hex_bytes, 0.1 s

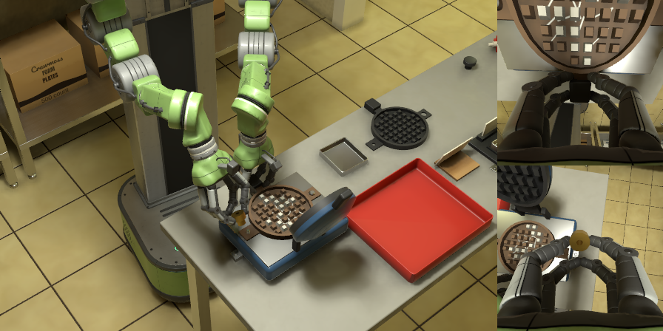R -35 1212 986, 37 85 -38, -68 -3 -73, 22, tips 19 -19 146, 18 19 146, -18 6 142, -18 -5 142. L 14 1312 1160, 2 100 -3, -79 0 -62, 18, tips 19 17 145, 18 -17 145, -18 -21 146, -18 20 146. Base. Camera 1390, 0 73 68, 100 0 0

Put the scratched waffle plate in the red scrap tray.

800800800800800800F1C8008008008008008008008008008008008008017FD7C7800800800F928017E27E68008297DC8008277D78007DD7DC800800800
